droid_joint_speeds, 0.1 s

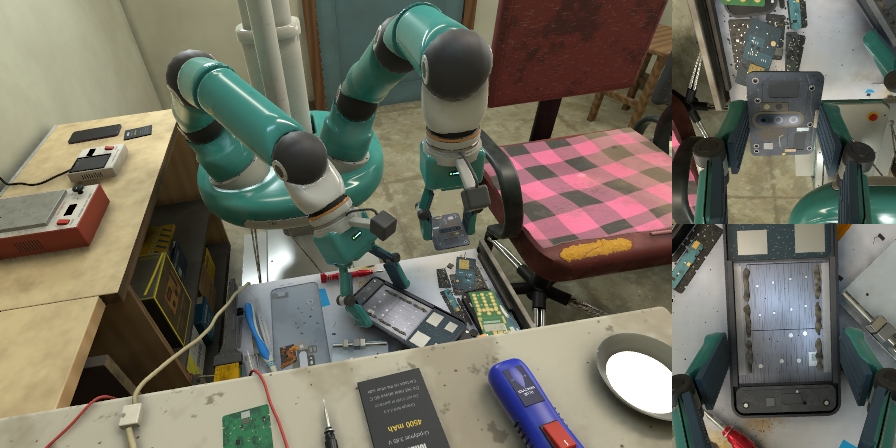R joints -29 56 58 -15 41 -7, 667 127 21, 46 37 -81, 64 -77 1, 75. L joints -7 45 40 -23 96 -1, 605 236 90, 2 5 -100, -9 -99 -5, 48. Torso joints 278. Camera 1025 52 498, -75 4 -66, 13 99 -9

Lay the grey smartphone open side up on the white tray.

[0.03, 0.01, 0.05, 0.05, -0.08, -0.03, 0.10, 0.02, 0.05, 0.00, -0.08, 0.00, 0.28, 0.53, 0.001]
